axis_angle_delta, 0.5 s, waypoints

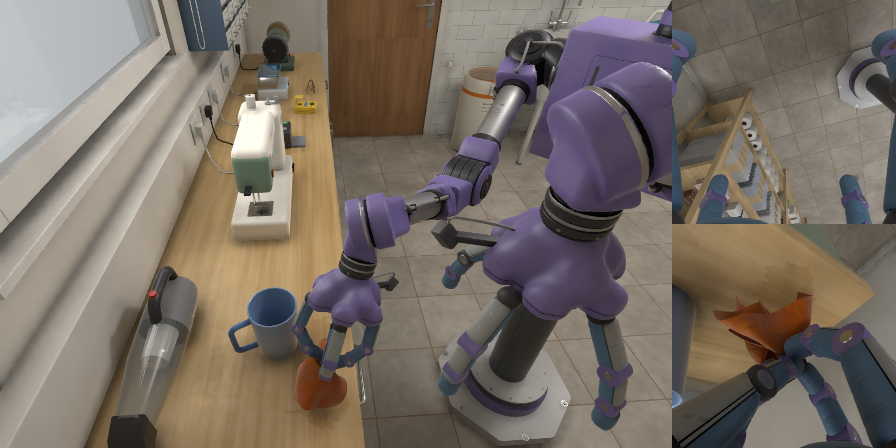R 855 -172 116, 44 5 -90, 72 58 38, 0, tips 0 13 171, 15 0 173, 1 31 175, -16 -1 167. L 765 72 340, 0 0 -100, -24 -97 0, 195, tips 0 110 179, 110 0 179, 0 -110 179, -110 0 179. Camera 1115 112 748, -55 -54 -64, -70 71 -1

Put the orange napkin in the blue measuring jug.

right position: -0.7 -12.2 10.8; rotation: -0.04 0.65 -0.76 12.3; thumb: 0.0 1.0 -0.7; index: -2.0 0.0 -1.3; middle: -0.1 -2.5 -1.4; ring: 0.2 0.0 -0.1
left position: 0.0 0.0 0.0
